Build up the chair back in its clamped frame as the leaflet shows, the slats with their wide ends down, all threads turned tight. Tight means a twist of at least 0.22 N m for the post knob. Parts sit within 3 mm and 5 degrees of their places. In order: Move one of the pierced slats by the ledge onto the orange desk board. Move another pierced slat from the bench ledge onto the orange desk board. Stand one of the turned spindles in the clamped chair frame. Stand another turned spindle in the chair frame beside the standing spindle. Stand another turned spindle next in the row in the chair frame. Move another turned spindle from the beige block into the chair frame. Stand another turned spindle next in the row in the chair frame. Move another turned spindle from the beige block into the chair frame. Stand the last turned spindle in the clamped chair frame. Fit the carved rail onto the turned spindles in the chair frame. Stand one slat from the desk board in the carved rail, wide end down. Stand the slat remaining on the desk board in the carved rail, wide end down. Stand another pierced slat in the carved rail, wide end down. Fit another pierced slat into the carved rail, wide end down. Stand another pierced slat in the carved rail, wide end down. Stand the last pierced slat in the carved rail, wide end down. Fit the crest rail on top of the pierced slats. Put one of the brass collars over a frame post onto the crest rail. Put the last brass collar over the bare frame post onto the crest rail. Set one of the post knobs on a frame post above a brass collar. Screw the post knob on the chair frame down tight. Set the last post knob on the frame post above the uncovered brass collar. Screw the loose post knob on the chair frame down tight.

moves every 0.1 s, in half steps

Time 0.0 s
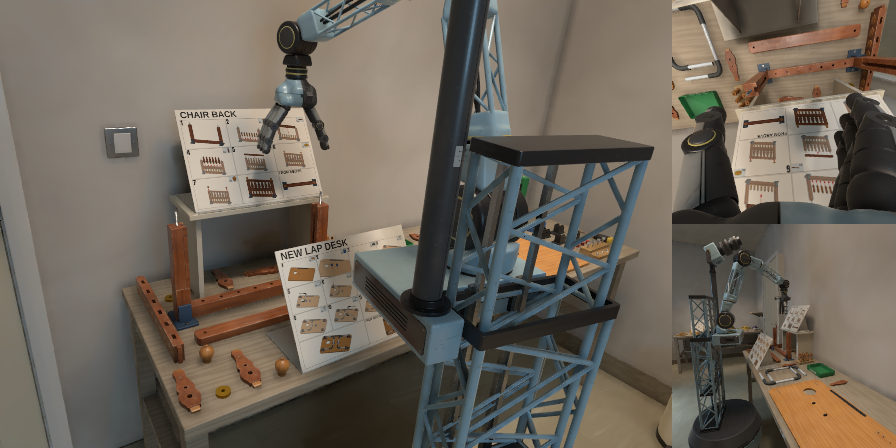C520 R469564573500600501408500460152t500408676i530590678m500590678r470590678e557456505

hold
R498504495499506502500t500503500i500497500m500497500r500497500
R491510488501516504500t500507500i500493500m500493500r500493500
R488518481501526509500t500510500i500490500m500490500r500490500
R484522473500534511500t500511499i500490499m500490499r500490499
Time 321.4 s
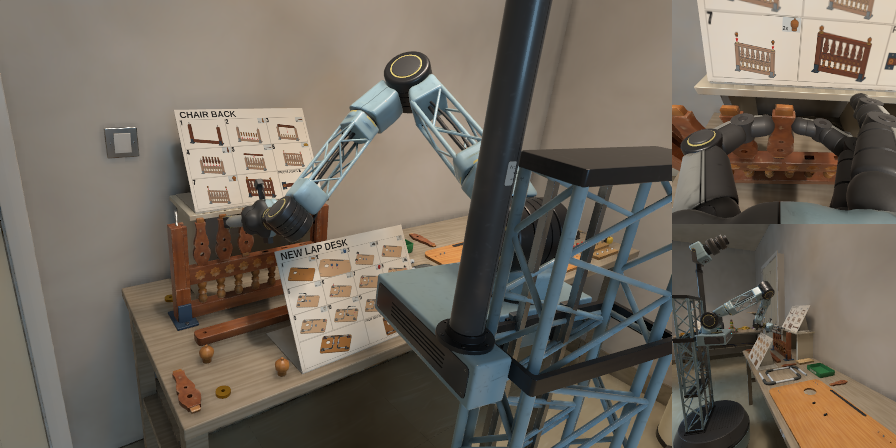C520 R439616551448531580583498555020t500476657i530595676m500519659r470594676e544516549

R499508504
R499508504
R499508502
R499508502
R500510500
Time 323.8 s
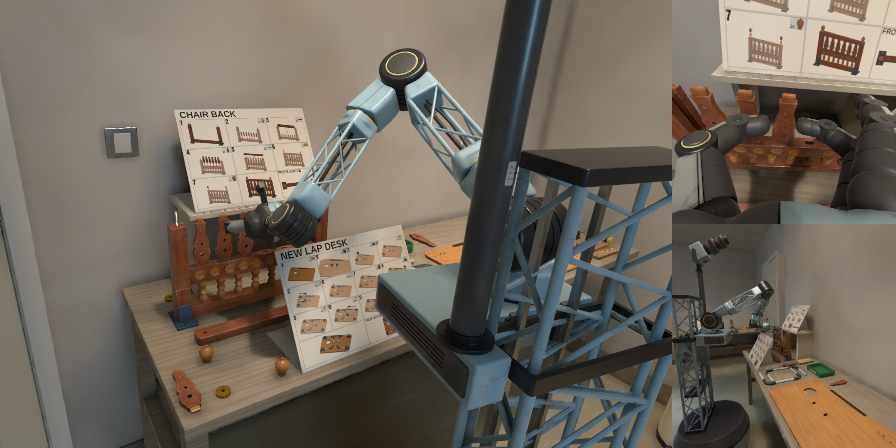C520 R442614541448531580583495556031t500471657i530603673m500526659r470603672e540514546

R492470457506496489500i500516489r500519487
R492474463505498491500i500513490r500513490
R495478468505498493500i500510492
R496482475504498495500r500505496e490490488
R498490487
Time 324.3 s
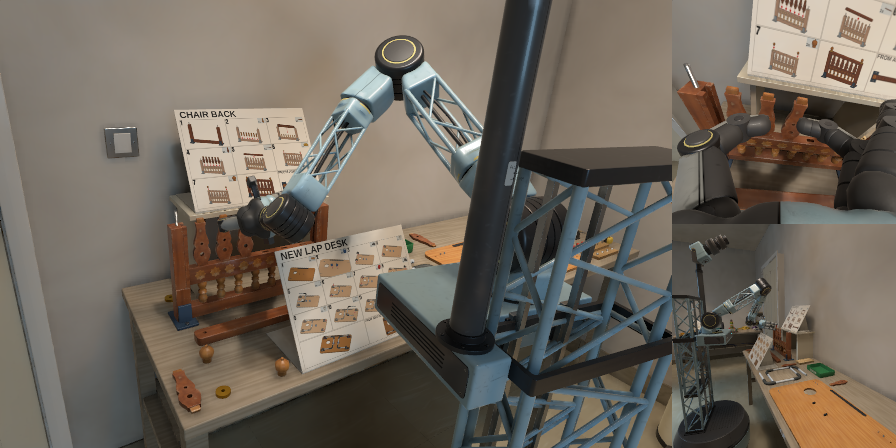C520 R440607531448531580580486558031t500471658i530623658m500526660r470623658e536508540

hold
Ri500501499
hold
R500500500
Rt500498503i500499501m500503503r500499501
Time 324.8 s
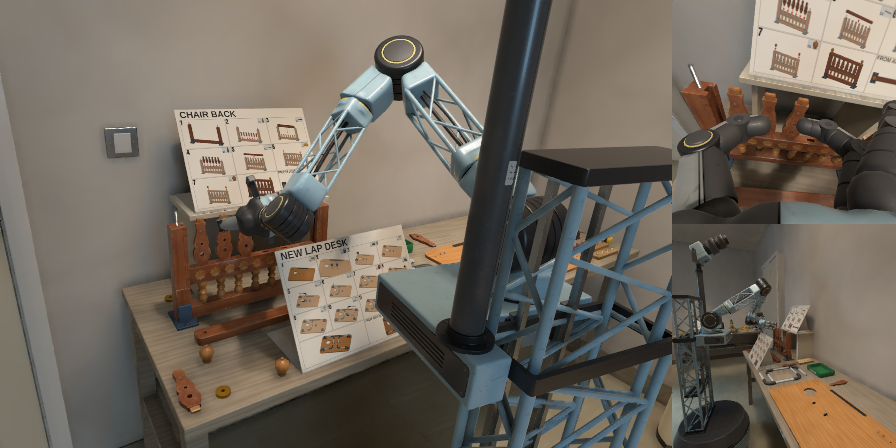C520 R440607531448531580580486558031t500471658i530624657m500526660r470624657e535508540

Rt500486512i500491507m500516513r500491507
Rt500464521i500479515m500539520r500479515
Rt500444516i500473517m500550516r500471518
Rt500450507i500474514m500544506r500474514
Rt500468499m500525500r500484508
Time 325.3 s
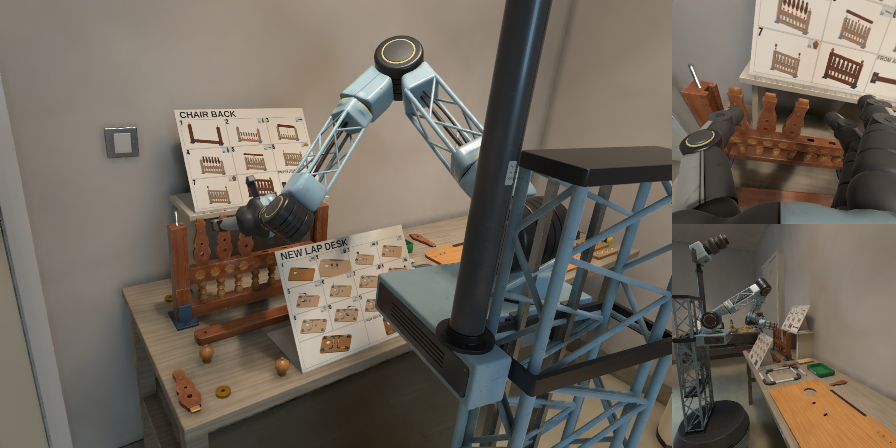C520 R440607531448531580580486558130t500423679i530599674m500576680r470598675e535508540

Rt500485497i500492504m500513498
Rt500494498m500508498
hold
hold
Rm500501500
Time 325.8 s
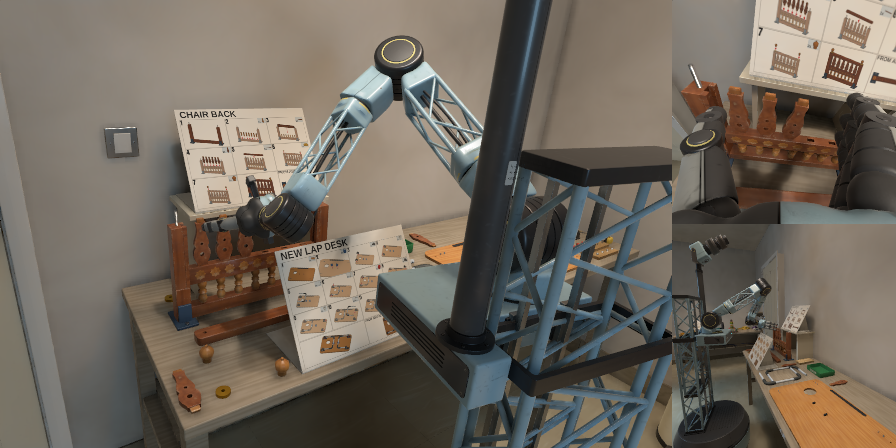C520 R440607531448531580580486558152t500408676i530591678m500590678r470591678e535508540

R495504492499496496500t500503500i500496500m500496500r500496500
R487512478501490485500t500507500i500493500m500492500r500492500
R477522464500484477500t500510500i500490500m500489500r500490500
R470528455500476470500t500511500i500490500m500490500r500490500
R464534447501470468500t500509500i500490500m500490500r500490500
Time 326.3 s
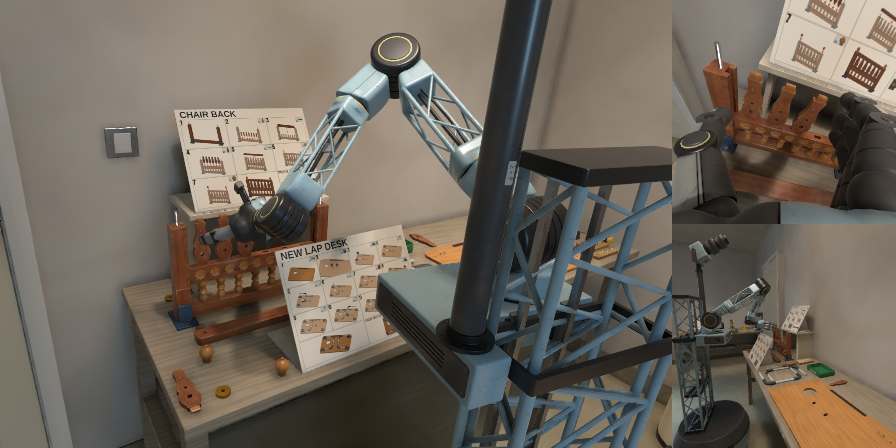C520 R435611523445539574570473566138t500417676i530580679m500579678r470580678e532506537

R459538438502464465500t500508500i500490500m500490500r500489500
R456540435502460465500t500506500i500490500m500489500r500489500e485496484
R454540432503456467500t500506499i500490499m500488500r500489500e485498488
R456542433505454470500t500507499i500490499m500488500r500489500e483500488
R454542432506452472500t500508500i500489500m500489500r500489500e481502489
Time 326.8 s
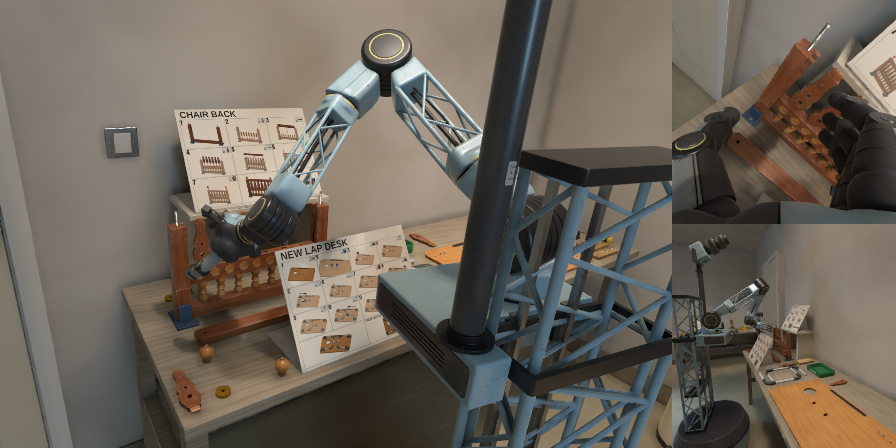C520 R423623505436555553529453583111t500428676i530564678m500563678r470563678e526506531

R454544432507450475500t500508500i500489500m500489500r500488500e480506491
R454542434508448479500t500509500i500488500m500489500r500488500e479510492
R456542435509448482500t500510500i500488500m500488500r500488500e477514494
R456542435509448486500t500510500i500488500m500488500r500488500e474518495
R456544435510446489500t500510500i500489500m500488500r500488500e472524494
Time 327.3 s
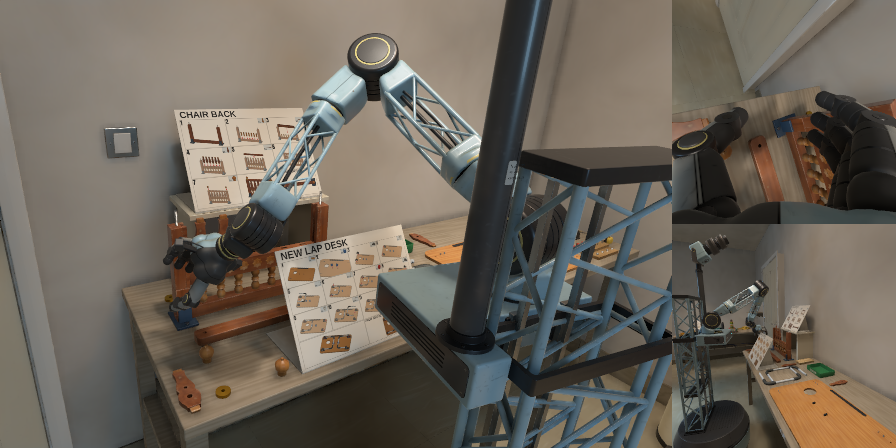C520 R410635487428564527480444580083t500439676i530548678m500546678r470546678e518509528

R457546436512446491500t500510500i500488500m500488500r500488500
R464544440514448492500t500510500i500488500m500495500r500495500
R473542445517448489500t500510500i500495500m500495500r500495500
R483542453520450486500t500511500i500495500m500496500r500496500
R494542459523454483500t500512500
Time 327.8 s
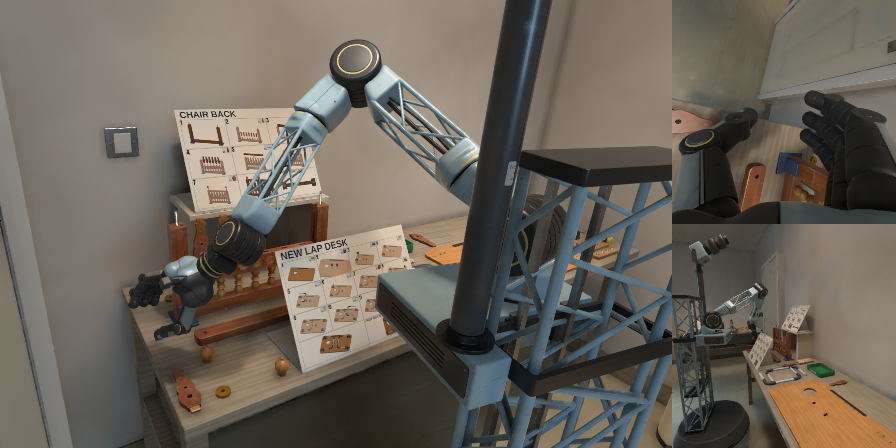C520 R401648470429570502440438551058t500453676i530535678m500535678r470535678e509512521

R502542467524456481500t500512500
R508536473523458477500t500506498i500496499m500496499r500496499e464462412
R516532480522464476500t500501500i500499500m500499500r500499500e468460407
R516522487516472480500t500502500
R515518493513478481500t500507499i500498500m500498500r500498500
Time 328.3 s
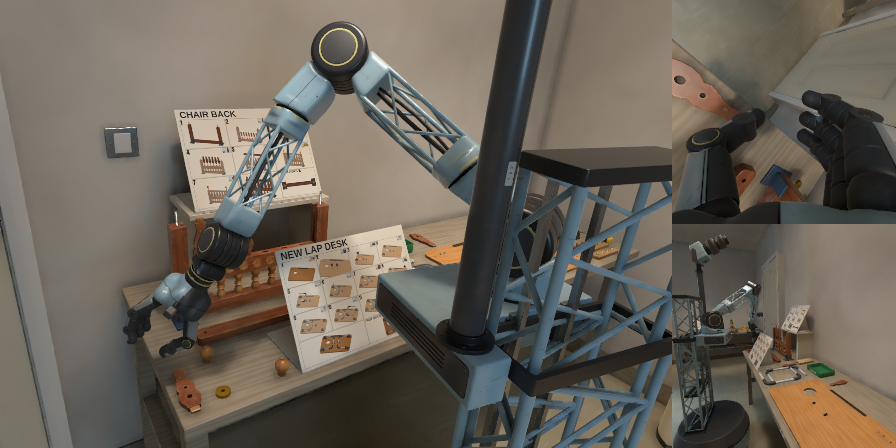C520 R404658463444583494417445512046t500462676i530532678m500532678r470532678e500504501

R514516497512482483500t500516496i500493498m500493498r500493498
R514516492512482483500t500502500i500501500m500501500r500501500
R515516495512482483500t500497501
R514512497510484484500
R516514497510486484500
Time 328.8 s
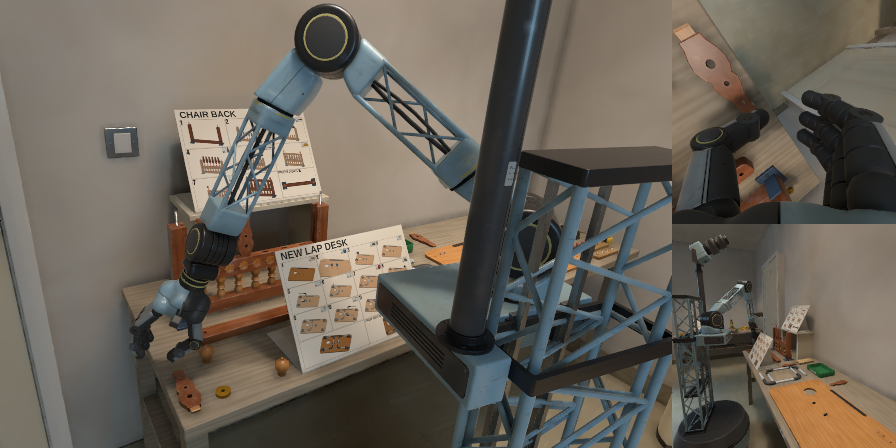C520 R408662462458591495410458492041t500467675i530531678m500532678r470532678e493497474

R515514499510484484500
R517516495511478481500
R521522495513474477500e479514405
R524524494511472476500e479522429
R527526497510470474500e479528441
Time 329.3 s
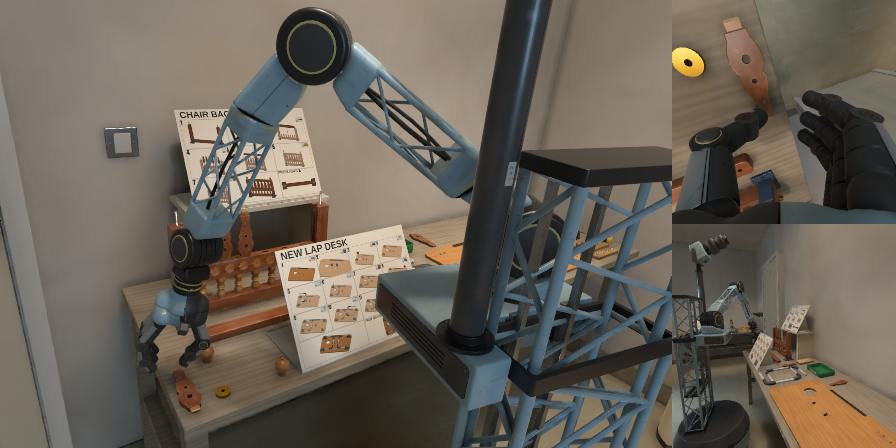C520 R413667461476597497408477469043t500465676i530532678m500532678r470532678e488500451

R525524496510470474500e479530448
R520522497509472476500e479530458
R518520496506476479500
R516516497504482484500
R511512498502488488500
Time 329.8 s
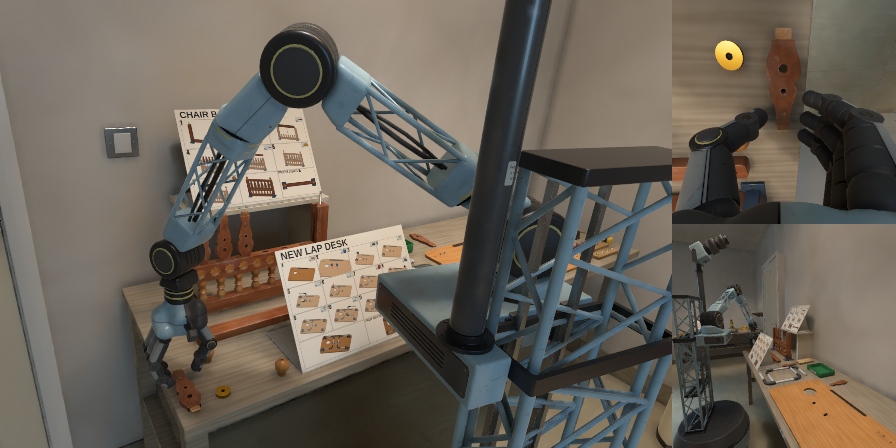C520 R419673461497600500416498446043t500465676i530532678m500532678r470532678e483507442

R505504498500494494500
hold
hold
hold
R496514501
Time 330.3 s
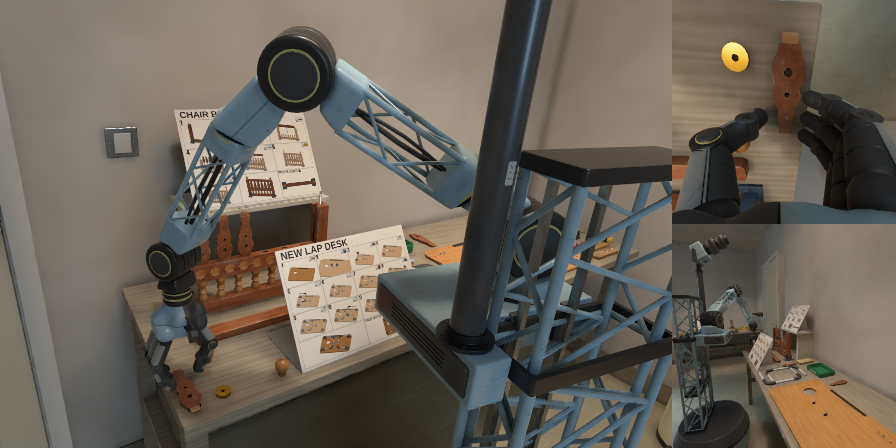C520 R420673460500600500417500444043t500465676i530532678m500532678r470532678e483508441

R491526501500498500500
R489528500
R492520499
R496510499
hold
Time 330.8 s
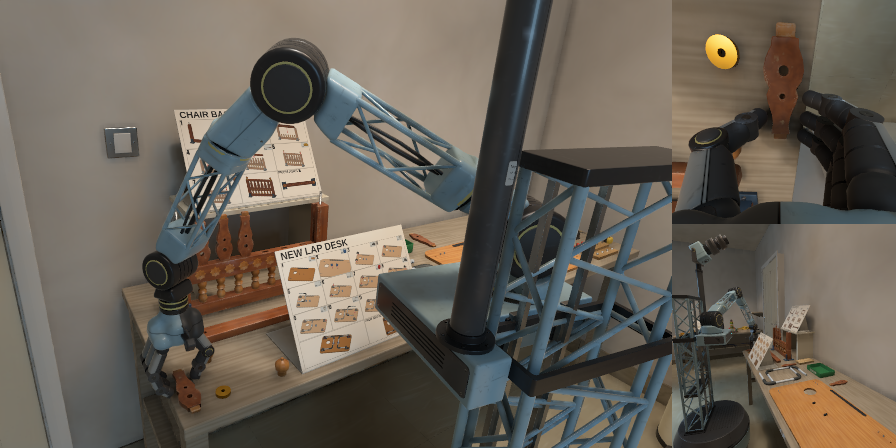C520 R418678460500600500418500443044t500465676i530532678m500532678r470532678e480513442

hold
R499502502
R499500502r500502501
hold
R502500501
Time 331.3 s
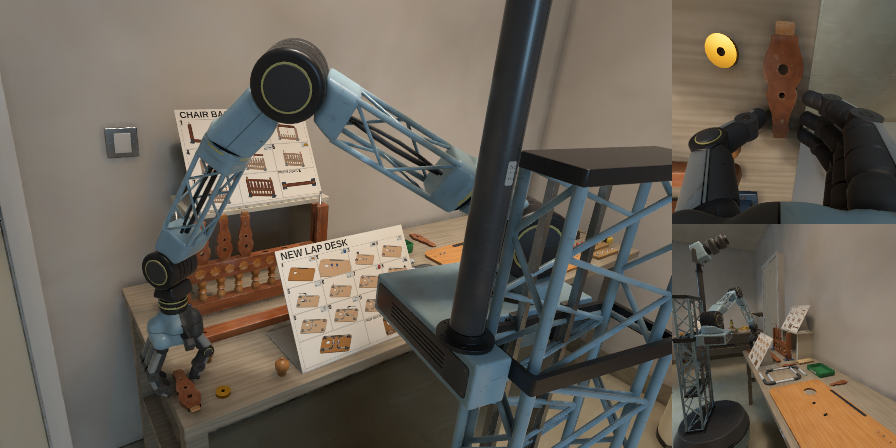C520 R417678460500600500418500443044t500465676i530532678m500532678r470532678e480513442

Rr500502501
hold
Rt500502500i500499500m500498500r500499500
Rt500505500i500495500m500495500r500495500
Rt500508500i500492500m500492500r500491500
Rt500511500i500489500m500490500r500488500
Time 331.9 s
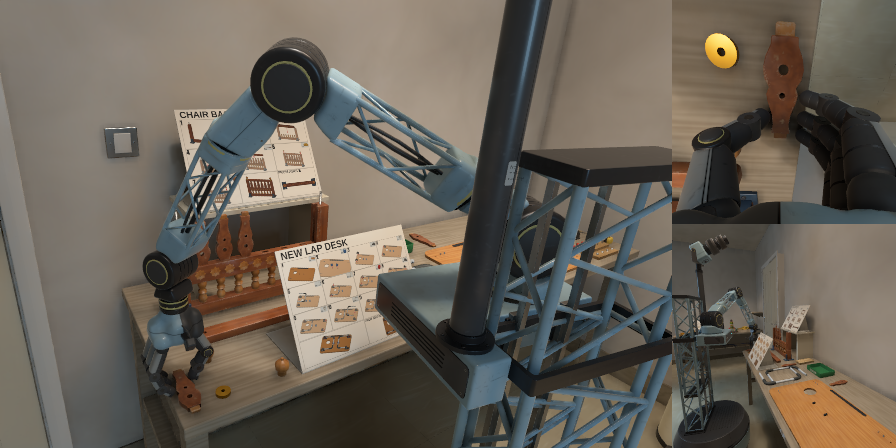C520 R417678460500600500418500443033t500470676i530527678m500527678r470527678e480512442

Rt500502500i500499500m500499500r500499500
Rt500504499i500499500m500499500r500499500
R502500501500502500500t500503498i500500499m500500499r500500499
R506500502500510500500t500506498i500496499m500496499r500497499
R511500506500518500500t500505499
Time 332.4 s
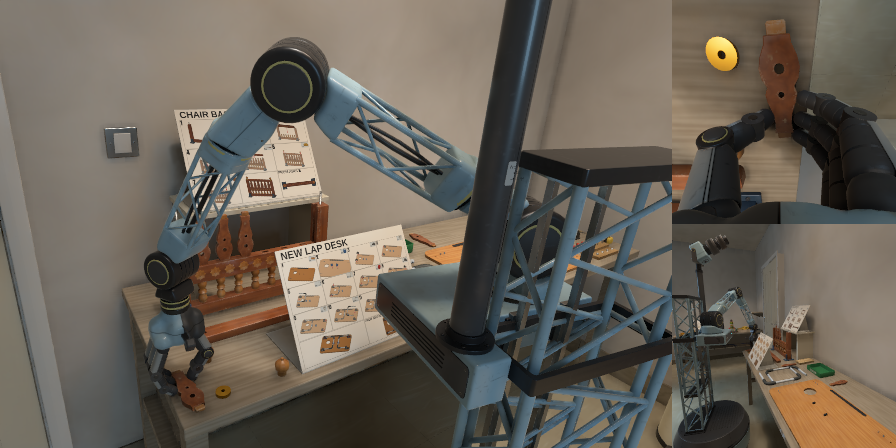C520 R418678461500600500415500448024t500475675i530524677m500523677r470524678e480512442

R514500509500524500500t500502500i500498500m500498500r500498500
R515500512500526500500
R514500509501524498500t500502500
R512500507501520498500
hold
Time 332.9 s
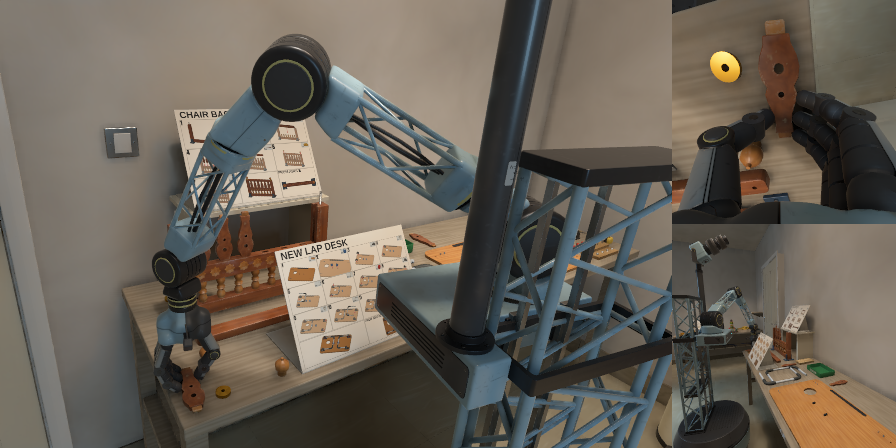C520 R422678463500600500406500466024t500475675i530524678m500522678r470524678e481511441

Ri500498500m500499500
R501500503500500500500
Rr500497499
Rr500498500
Rt500501500i500499500r500499500
Rt500499500i500501500m500501500r500501500
hold
Rt500499500i500502500m500502500r500502500
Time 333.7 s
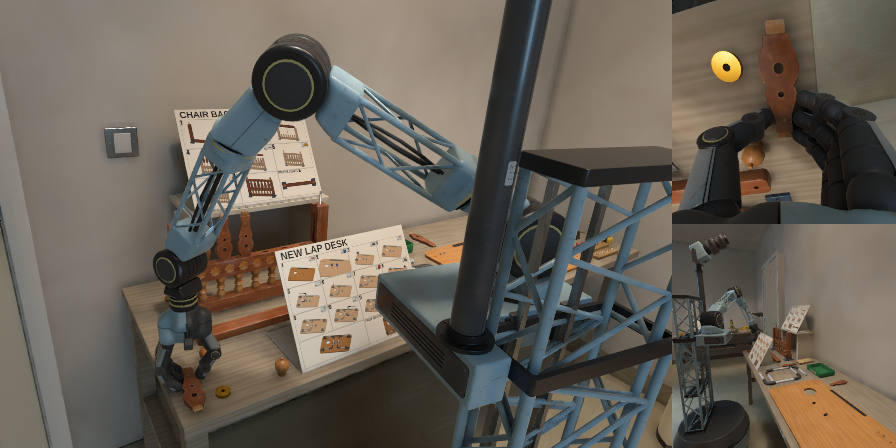C520 R422678463500600500406500466026t500474676i530525678m500523678r470525678e481511441

Rt500499500i500502500m500502500r500502500
R500498500t500496500i500504500m500504500r500504500
R500482500t500493500i500507500m500507500r500508500e507490492
R500468500t500493500m500507500e514480490
R499472497500492500500t500494500m500506500e511482498
R499486497500484500500r500501500e505490504
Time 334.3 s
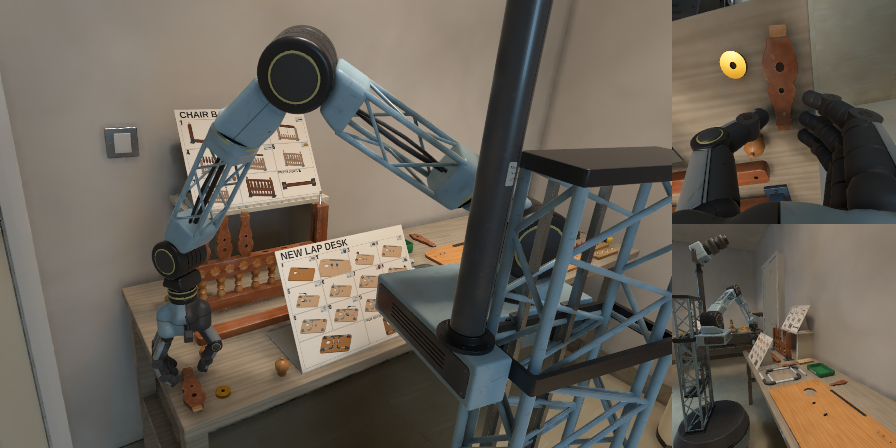C520 R421673463500600500407500463041t500467676i530532678m500531678r470533678e483508440

R499498497500482500500e502496507
R499500497500484500500
hold
hold
hold
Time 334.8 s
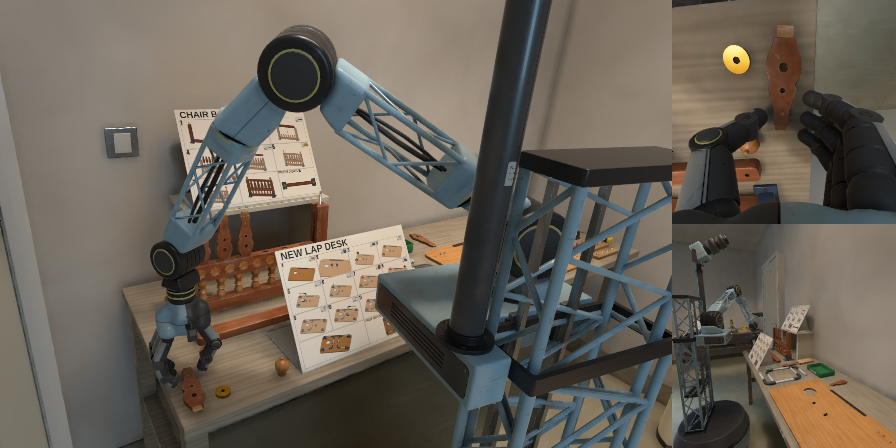C520 R421673463500600500411500454044t500465676i530533678m500532678r470532678e483508441

R501514498
R501526498497500501500
R501528498
R500518500
R500508500
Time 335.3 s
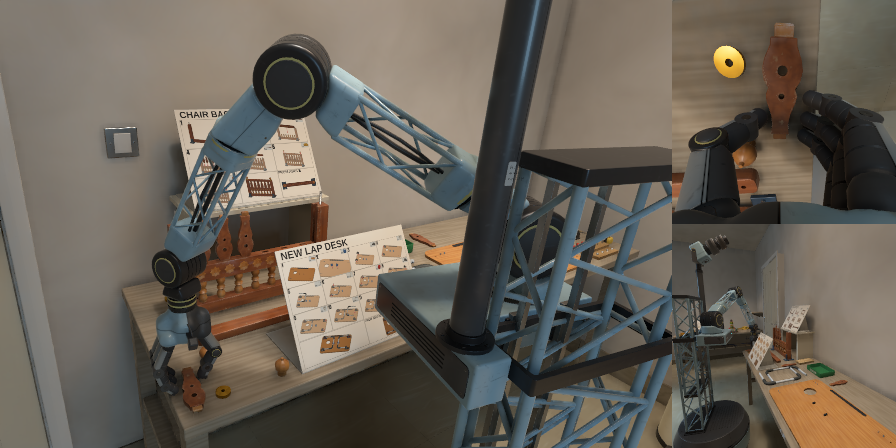C520 R421678462500600499411499454044t500465676i530533678m500532678r470532678e481511443

R500504500
hold
hold
R502502501r500501501
R502498501
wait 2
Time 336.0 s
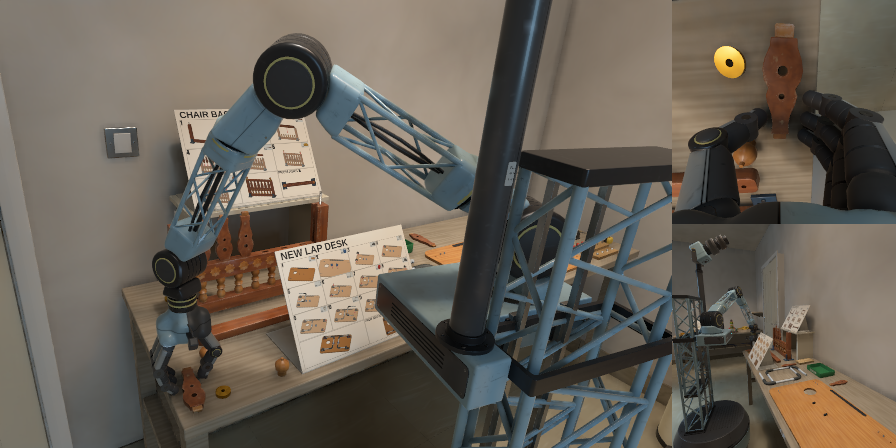C520 R421678462500600499411499454044t500465676i530533678m500532678r470533678e481511443

hold
Rt500503500i500496500m500497500r500496500
Rt500506501i500492500m500494501r500492500
Rt500510500i500489499m500490500r500489499
R500500500t500511500i500494500m500489500r500494500
Rt500506500i500495500m500494500r500494500
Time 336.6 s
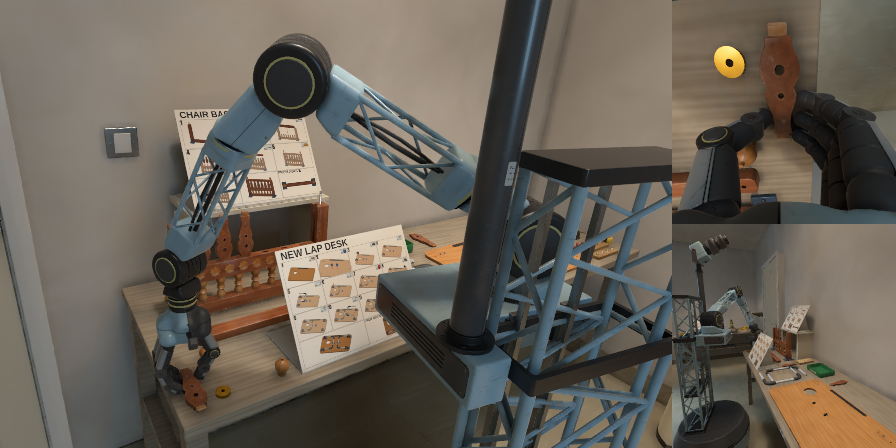C520 R421678462500600499411499454025t500473676i530524678m500522678r470524678e481511443

Rt500501500i500499500m500500499r500499500
Rt500502499i500497499m500501500r500497499
Rt500505497i500497498m500499499
R500500500500504500500t500505498i500497499
R500500500500512500500t500506498i500496499m500497499r500496499
R500500500500522500500m500498500
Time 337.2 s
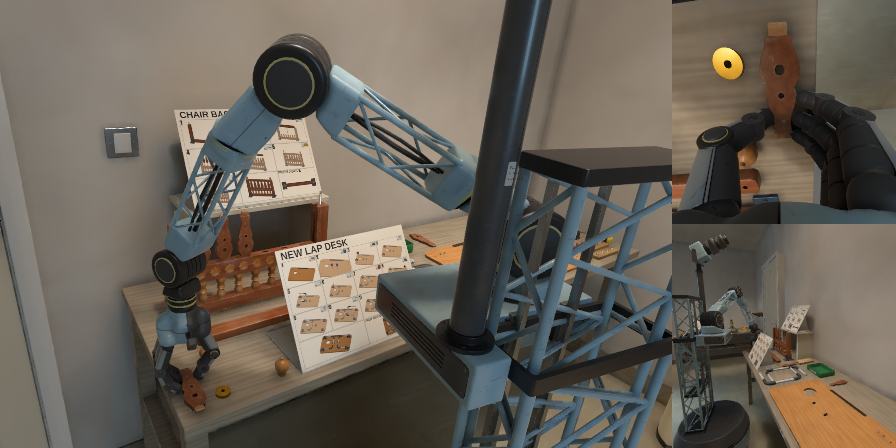C520 R421678462500600499409499458023t500474675i530524678m500521677r470523678e481511442

R502500501500528500500e498504476
R502500501501526498500
R501500498501522498500
R500500500500514500500
hold
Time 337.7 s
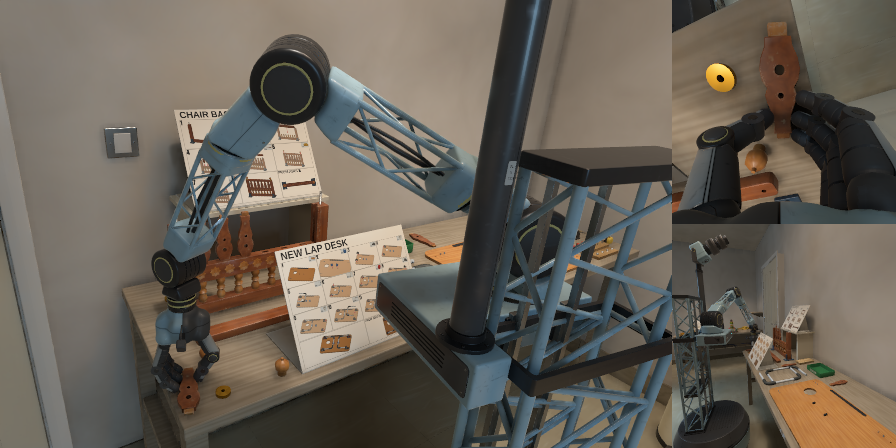C520 R421678462500600499402500478023t500474675i530523678m500520677r470523678e480512438

R499500502500502500500
hold
R500500500
Rt500503500i500498500r500498500
Rt500499500i500499500m500500501r500501500
Ri500501500m500501500
Rr500501500
Rt500499500i500502500m500502500r500501500
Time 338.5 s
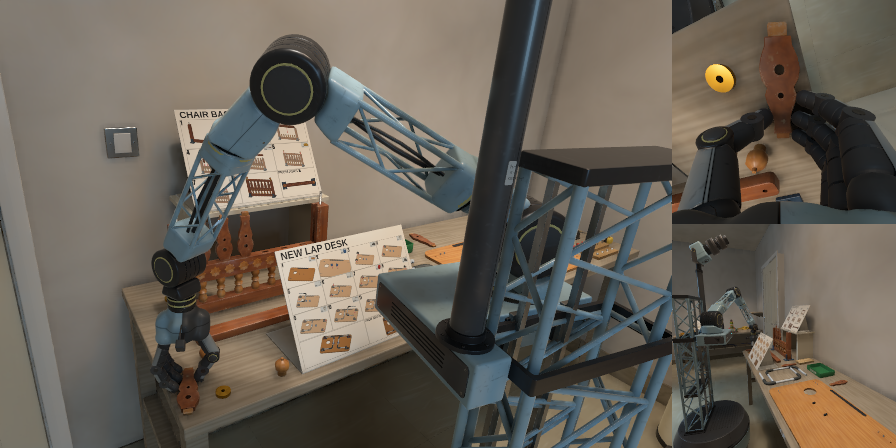C520 R421678462500600499402500479025t500473676i530524678m500521678r470523678e480512438

Rt500499500m500502500r500502500
R502494501t500494500i500505500m500506500r500506500
R500482500t500492500i500507500m500510500r500511500
R500474500r500509500
R502474501t500497500r500504500
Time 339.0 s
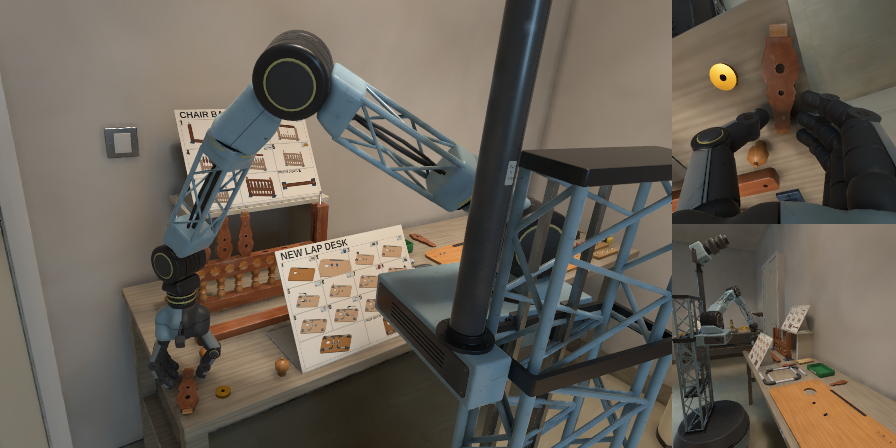C520 R421675462500600499402500479040t500466676i530531678m500530678r470532678e482510437

R502482501t500499500m500503500
hold
hold
R500500500
hold
Rt500497501i500505501m500503501r500505501
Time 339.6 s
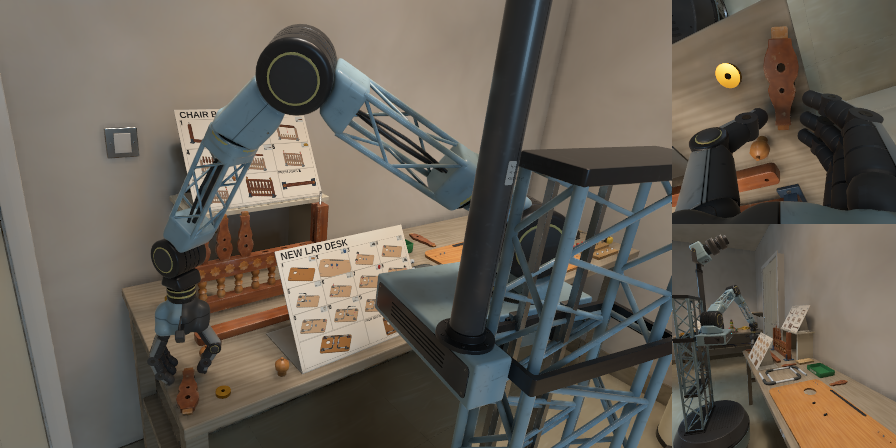C520 R421673462500600499402500479044t500465676i530532678m500532678r470533678e483508437

Rt500483505i500520503m500517504r500520503
Rt500462505i500552501m500536504r500552501
Rt500448500i500581482m500549500r500580482
Rt500456496i500569477m500540497r500569477
Rt500471494i500536483m500526495
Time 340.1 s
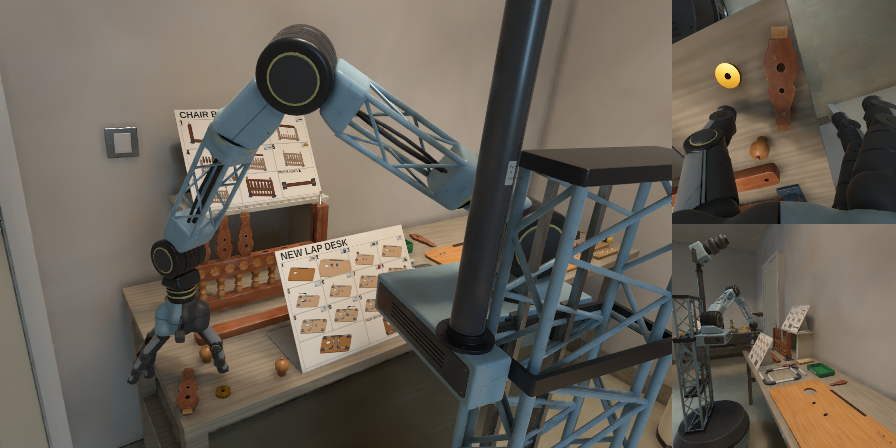C520 R421673462500600499402500479145t500415679i530613666m500583680r470614665e483508437

Rt500487496i500515489m500511497r500517488
Ri500508493r500507494
hold
R504500495500506500500t500503500m500497500
R507498486498516499500t500507500m500493500
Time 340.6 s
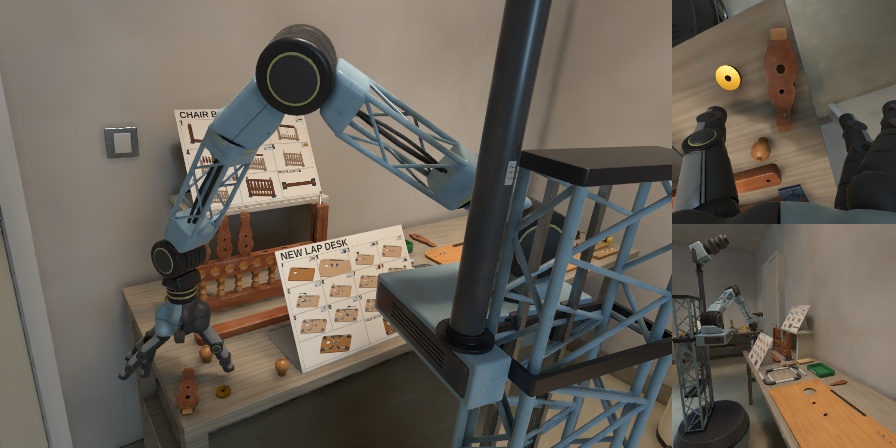C520 R422673461500600499402500482152t500410677i530624657m500588678r470625657e483508437

R511496476496528499500t500510500m500490500
R514496469497536497500t500510499m500490499
R518496462497542497500t500509499m500490499
R520496456496548494500t500508499m500490499
R523496455494552494500t500507499m500489500e509498458
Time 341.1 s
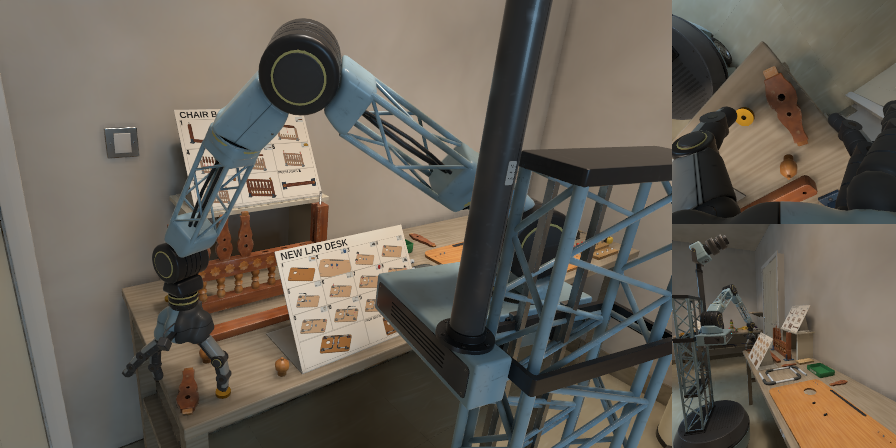C520 R426672451502600495402503521125t500424676i530624657m500572678r470625657e485507430

R521496454494554494500t500506499m500489500
R522496453496552492500t500507500m500489501
R523496455496552492500t500507500m500488500
R521496454496552492500t500508500m500488500
R521494454495552490500t500509500m500488500
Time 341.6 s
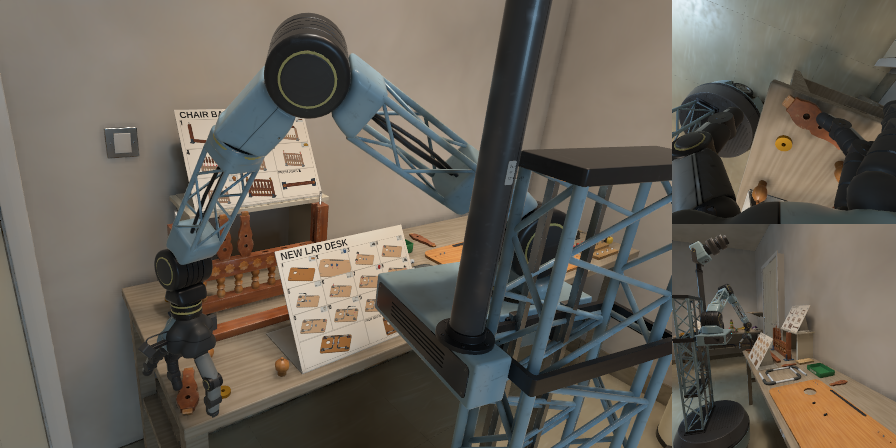C520 R432671439504599489426510566098t500433676i530624657m500554678r470625657e488506419

R520496458495552490500t500509500m500489498e512502462
R517498466497552490500t500509500m500489492
R513498475498552489500t500509500m500489487
R509498482498552489500t500510500m500489485
R505500491498552489500t500510500m500490489
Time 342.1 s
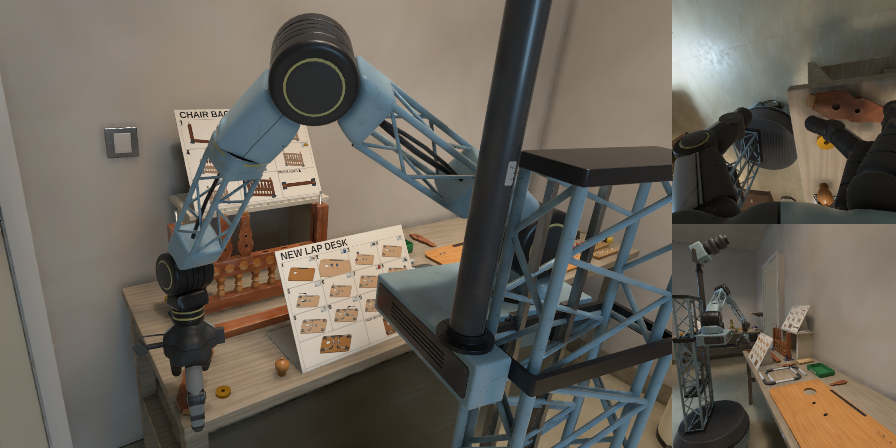C520 R436670431507598484468517593067t500445676i530624657m500536664r470625657e490507411

R501502498498552489500t500510496m500495494e494516487
R497502509497552486500t500510491m500497498
R494504517497550486500t500511487m500496500
R489504526498550487500t500511485e484522503
R487504536499552485500t500510489e482528504
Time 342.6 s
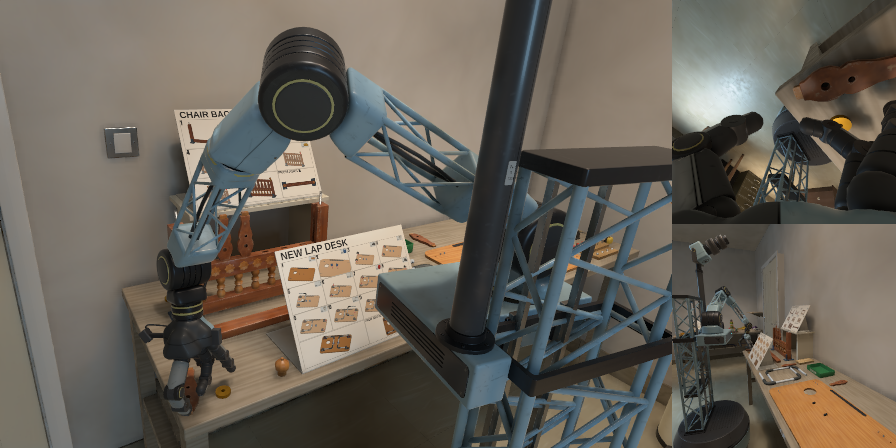C520 R434671435509597478519520596043t500463661i530624657m500529660r470625657e487512410

R483506541499552485500t500506497m500499500r500499501
R480506550499550485500t500498504i500498502m500495498r500496503
R478506554499550485500t500496501i500501500m500499500r500499500
R476506555502550484500t500500498m500501500r500501499e472538524
R476508555502550484500t500503497m500502501e473540522
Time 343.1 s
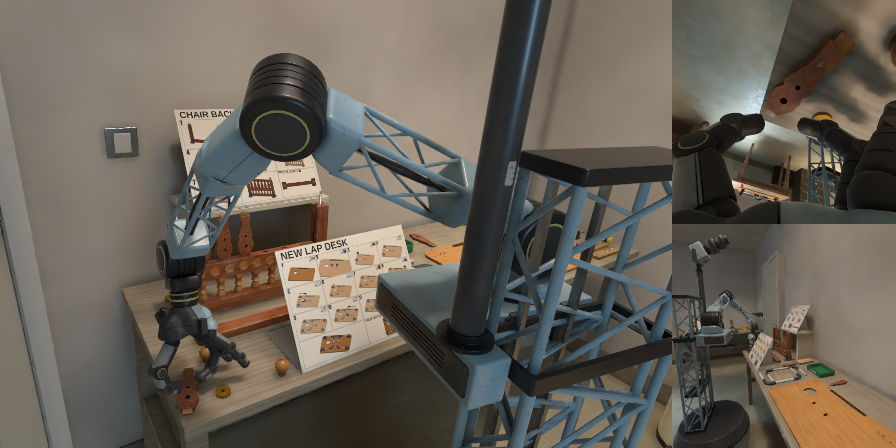C520 R428673449512596473564513575040t500464659i530626656m500528660r470624657e480521415

R476508553500550483500t500504498i500499501e473540526
R479506552500546483500
R480506548501542485500
R481504540500538487500t500503500
R485504535500532487500t500502500
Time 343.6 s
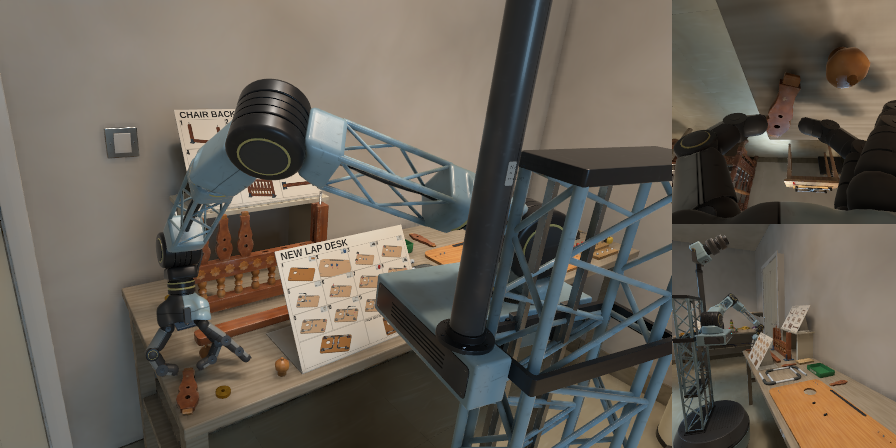C520 R423674461514594468590501543037t500468658i530625657m500528660r470625656e474530423

R489504530502526490500
R492504523501520492500e490520509
R495502515499514496500
R497500508
hold
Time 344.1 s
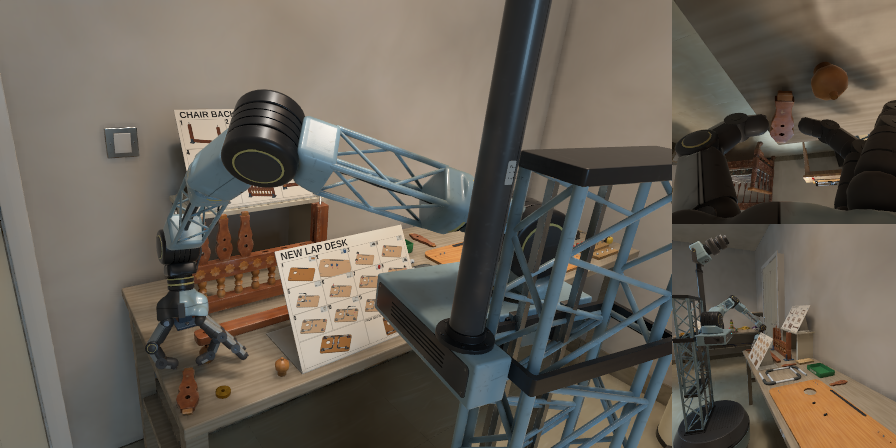C520 R421675466514593467595497530036t500469658i530625657m500528660r470625656e472534426

hold
hold
R501518496
R505534493
R507538492501502498500
R506528494
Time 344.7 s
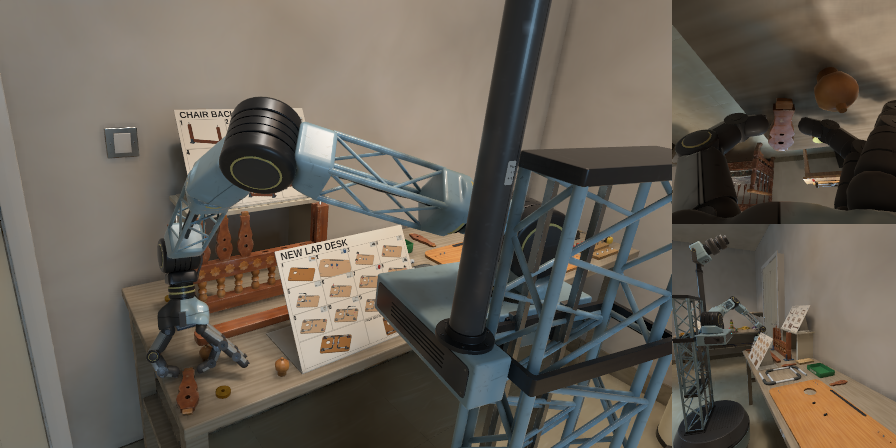C520 R422681464514593467595496530036t500469658i530625657m500528660r470625656e471538426

R503516497
hold
Ri500502498
hold
Rt500501501i500499500m500498500
Rt500504501m500495500
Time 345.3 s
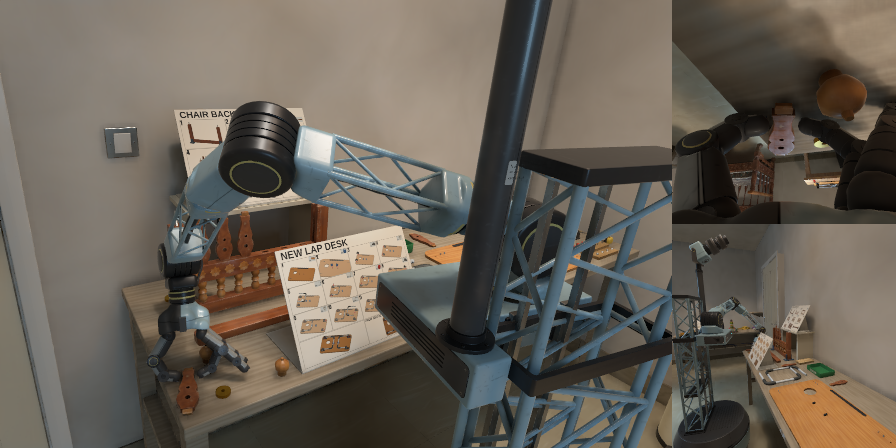C520 R422682464514593467595496530035t500469657i530625656m500528660r470625656e470539426

Rt500508501m500491500
Rt500511500m500489500
Rt500510500m500495500
R500502500499500502500t500499499i500501499m500496498r500499501
Rt500504495i500499501m500485491r500494505
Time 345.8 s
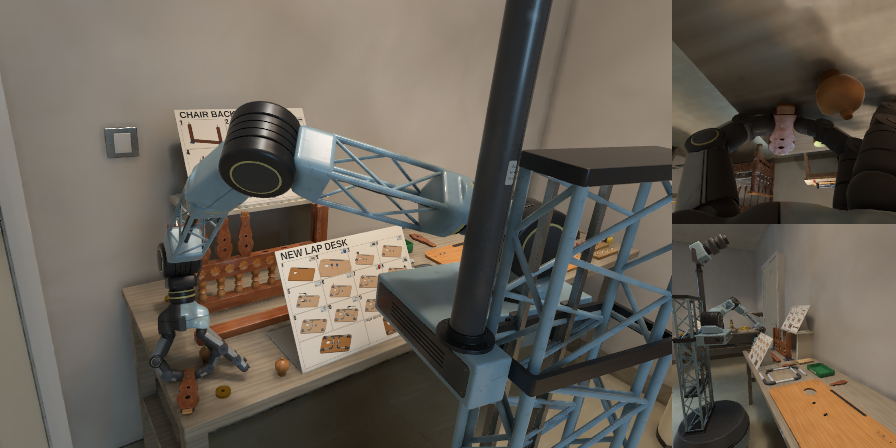C520 R422682464515593467595495530022t500477659i530623659m500522661r470625657e470539426

Rt500510492i500495504m500476485r500493506
R502500501t500513492i500491507m500475485r500493506
R503484503501498504500t500516492i500489509m500476487r500492506e505490493
R504468508502496507500i500489508r500492506
R508462518507490511500i500493505r500492506
